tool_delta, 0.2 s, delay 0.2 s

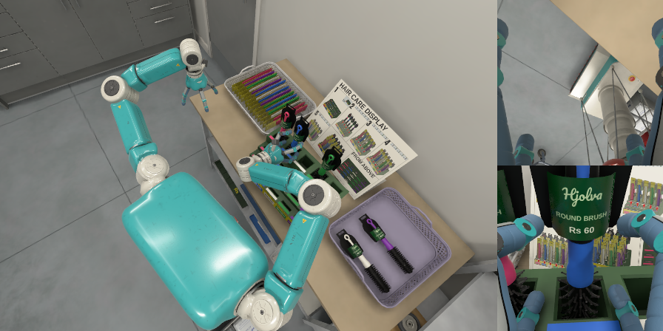R 198 780 506, 82 7 57, 37 70 -62, 76, tips 0 -44 123, 45 0 123, 0 45 123, -56 0 123. L -176 779 727, 1 100 0, 89 -1 45, 126, tips 0 73 123, 73 0 123, 0 -73 123, -73 0 123. Base. Camera 981, 3 89 46, 100 -4 0

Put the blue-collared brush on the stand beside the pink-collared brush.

R540498455480466521499t500500500i500500500m500500500r498500499 L500500500 B500500500
